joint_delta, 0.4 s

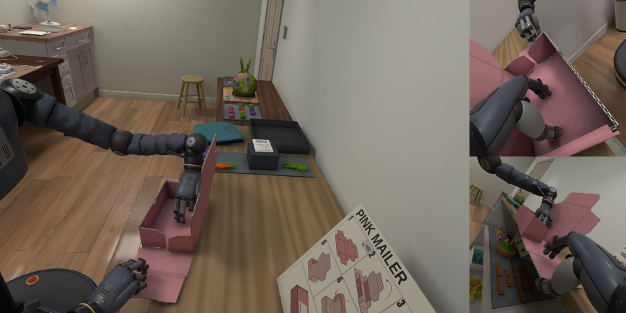R joints 70 70 -104 102 17 28 49, 498 -199 792, 31 56 -77, 37 67 64, 46, tips 15 17 124, 23 78 125, 6 78 125, -10 40 66, -21 39 59. L joints 56 13 -37 64 74 -93 -67, 591 65 797, 1 0 -100, 16 99 0, 64, tips 15 -7 125, 24 -85 126, 6 -87 125, -10 -40 66, -21 -39 59. Torso joints 581. Base. Camera 670 -665 1428, 8 86 -50, 100 -4 8

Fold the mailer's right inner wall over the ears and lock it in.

R685507412577381420703505t500497500i500501500m500502500r500500500l500500501 L497496491481489507490485t500495500i499501500m500503500r500500495l500500497 T499 B500500500
